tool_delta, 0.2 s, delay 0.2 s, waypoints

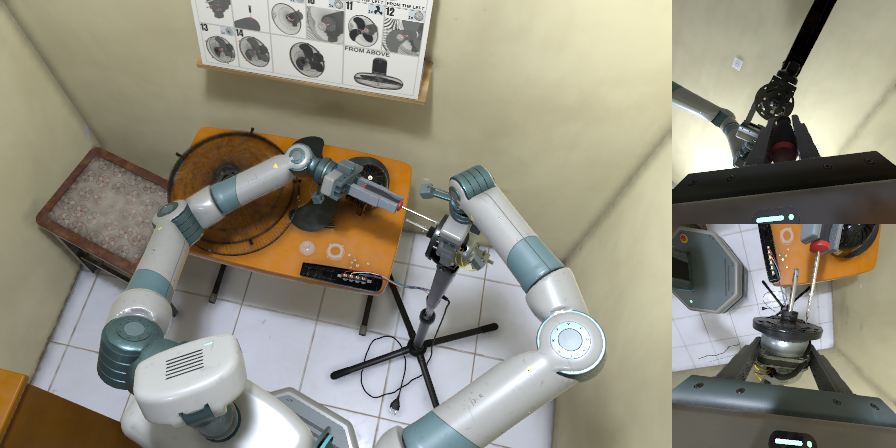R 231 1275 563, 2 100 -1, 51 0 86, 81. L 101 1276 670, 87 -2 -49, 41 58 70, 30. Base. Camera 2259, -3 90 44, 100 3 0

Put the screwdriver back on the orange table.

R501500500500499500490 L498499509501500501490 B500500500
